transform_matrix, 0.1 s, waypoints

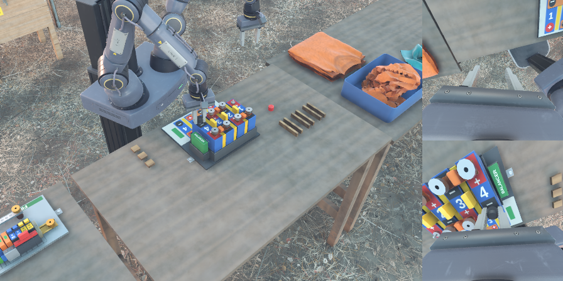R 389 -129 134, 0 0 -100, -65 -76 0, 23. L 372 330 217, 0 0 -100, -63 -77 0, 58. Base. Camera 992 -1107 1213, -34 60 -72, 87 49 0
right matrix: 0.758 -0.652 0.002 0.389 -0.652 -0.758 0.002 -0.129 0.000 -0.003 -1.000 0.134; gripper: 0.023
left matrix: 0.773 -0.635 -0.001 0.372 -0.635 -0.773 0.000 0.330 -0.001 0.000 -1.000 0.217; gripper: 0.058
base: 0.000 0.000 0.000

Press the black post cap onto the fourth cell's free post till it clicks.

right matrix: 0.755 -0.655 0.000 0.389 -0.655 -0.755 0.004 -0.129 -0.003 -0.004 -1.000 0.138; gripper: 0.000
left matrix: 0.773 -0.635 0.000 0.371 -0.635 -0.773 0.002 0.329 -0.001 -0.001 -1.000 0.217
